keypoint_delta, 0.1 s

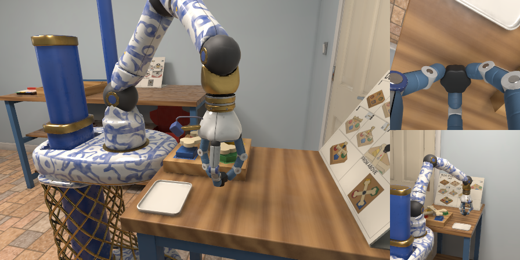R 47 265 490, 0 100 0, 30 0 95, 28, tips 0 -21 146, 19 11 146, -19 11 146. Base. Camera 336, -1 31 95, 100 2 0

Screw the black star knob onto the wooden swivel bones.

R499470539510500513491500487t500508497i490494496m510495496
